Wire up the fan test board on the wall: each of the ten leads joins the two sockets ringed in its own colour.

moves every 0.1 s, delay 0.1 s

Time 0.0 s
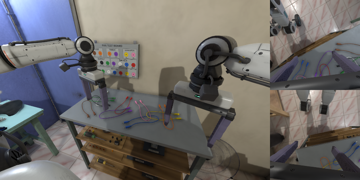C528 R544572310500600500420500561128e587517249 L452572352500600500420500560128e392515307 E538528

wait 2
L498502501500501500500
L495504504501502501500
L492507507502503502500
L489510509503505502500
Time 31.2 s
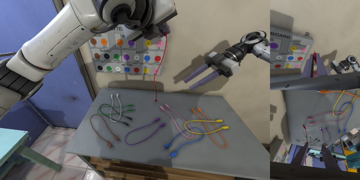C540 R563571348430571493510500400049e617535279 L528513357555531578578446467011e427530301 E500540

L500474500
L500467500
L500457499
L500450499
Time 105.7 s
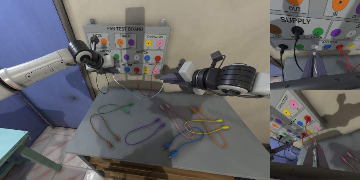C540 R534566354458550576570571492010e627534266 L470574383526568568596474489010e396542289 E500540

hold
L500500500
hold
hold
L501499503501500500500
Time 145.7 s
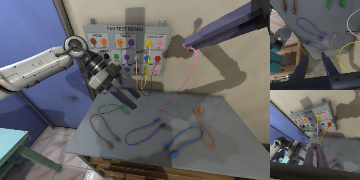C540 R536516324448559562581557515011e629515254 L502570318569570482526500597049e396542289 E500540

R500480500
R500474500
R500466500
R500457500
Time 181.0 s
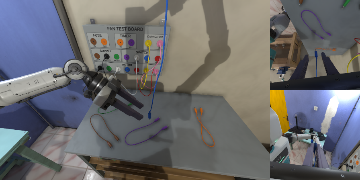C540 R502473309411542483482501598011e598499282 L506578313577562487508510599049e390545284 E500540

L514507499
L515508499501500501500
L513509499
L510507499
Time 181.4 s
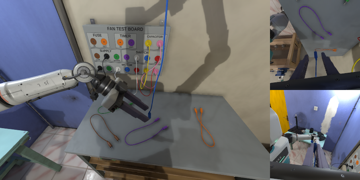C540 R502473309411542483482501598011e598499282 L513582312576564487509509599049e395546287 E500540

L505504500
L501501500
hold
L500500500500500500460
L500500500500500500460
L500500500500500500460
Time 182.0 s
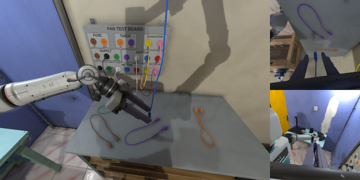C540 R502473309411542483482501598011e598499282 L514583312576564488509509599049e395546288 E500540

hold
L500500500500500500460
L500500500500500500474
hold
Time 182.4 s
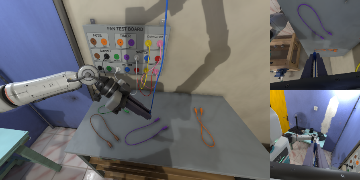C540 R502473309411542483482501598011e598499282 L514583312576564488509509599011e395546288 E500540

hold
hold
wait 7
R505502498499502502500 L495499502503501500500
R512505497498504506500 L489498505506503501500
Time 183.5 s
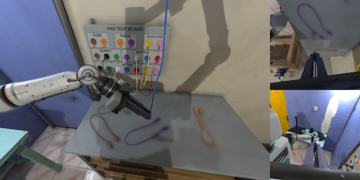C540 R502473309411542484482501598011e600500281 L514583312576564488509509599011e395546288 E500540

R521509495496506510500 L482496509511505501500
R528513493494507513500 L476494513515507501500
R535516490492509517500 L469492517519509502500
R540520490490511518500 L464491519522510503500
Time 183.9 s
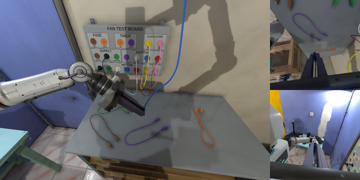C540 R512478306404525491492506600011e619516271 L505581317574567494517490598011e389545283 E500540

R542523492488512518500 L464490521524511504500
R541526495487512518500 L466490523525511505500
R539530499486511518500 L468491526525511506500
R537533503484511516500 L471490527526511506500
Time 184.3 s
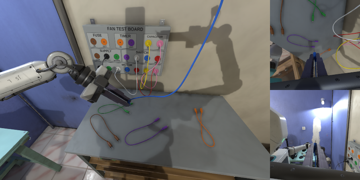C540 R531489304400496508507524597011e636533243 L489576327570571508535457583011e382542277 E500540

R534536508482512514500 L474490528526511508500
R531538512481512513500 L477490529527511509500
R527541517480511511500e500499461 L481490530527510511500
R522544521479511508500e498500474 L484490531526509512500
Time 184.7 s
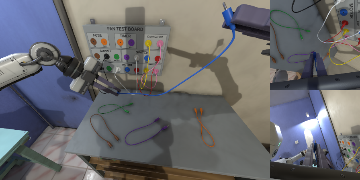C540 R545505308407480530515553584011e637534219 L478572339563573525554435553011e380540274 E500540

R517546526478512506500 L490490532526509513500
R513548529477512504500 L494490532526509514500
R508548532478512501500 L499490532525507516500
R504548535478513499500 L505491533524506517500
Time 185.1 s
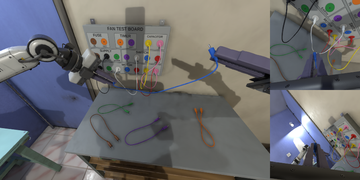C540 R552526320416486552522578558011e637533216 L474567353553571546573434518011e382538277 E500540

R501548537479513497500 L511493534522506518500
R498545535481512496500 L514496533519505517500
R498531525487509497500e502502514 L511500523512502510500e515495513
R499516513493506498500 L506502512506500503500
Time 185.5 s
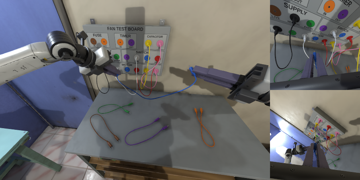C540 R552546335426507567533590528011e638534224 L479565367540567563588454493011e390535285 E500540

R498510507496504498500 L502503507502500501500
R498509508497503498500 L502505506501500501500
R498509508496502499500 L504505506
R498510507496502499500 L504505506501500501500
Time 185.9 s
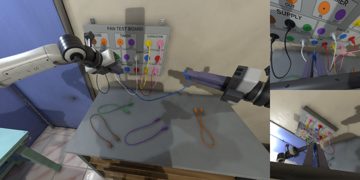C540 R551550339431513571537591520011e638535228 L480566371538565566589456492011e392536287 E500540

R498509508497503498500 L503504507
R497509508497503498500 L503503507501501501500
R498509508496503499500 L504503507
R499511509495504499500 L504505507501500501500
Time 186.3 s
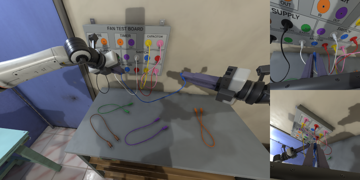C540 R550554342434518572540591514011e637538232 L482568374538565566590457491011e395536288 E500540

R499514512495505497500 L504506508
R498516515494506497500e497517516 L504507509
R498517516494506497500e495521519 L505508510
R499516515494506497500 L505508510
